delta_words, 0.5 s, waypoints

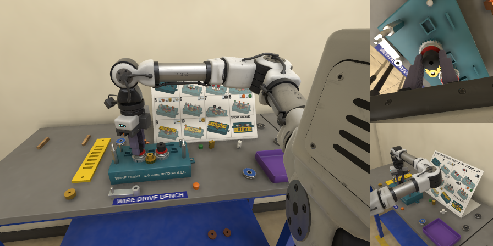R -144 323 446, 0 100 0, 25 0 97, 26. Base. Camera 412, -1 47 88, 100 1 0

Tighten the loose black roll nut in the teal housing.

R left 1 away 1 tipaway 1 cw 63 close 26 B500500500
